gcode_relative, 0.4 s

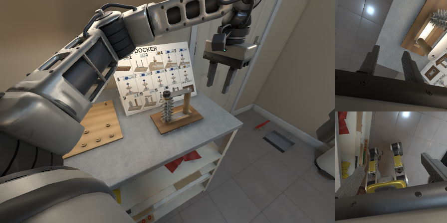R 319 -120 288, 0 0 -100, 0 -100 0, 110. L 483 124 226, 0 0 -100, 27 96 0, 44. Base. Head 35 40. Camera 110 49 414, 63 44 -64, 57 -82 0

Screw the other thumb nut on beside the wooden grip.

T1 G91 G1 X-0.2 Y-1.1 Z0.0
T2 G91 G1 X-0.1 Y-1.1 Z0.1
M100 (base) 0.0 0.0 1.1
